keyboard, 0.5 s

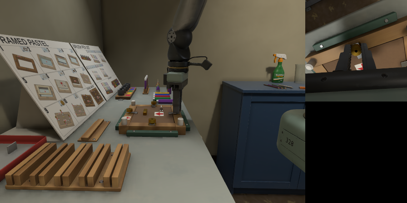R 81 174 628, 0 100 0, -32 0 -95, 18. Base. Camera 219, 0 23 97, 100 0 0

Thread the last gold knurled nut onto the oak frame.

> e63 x18
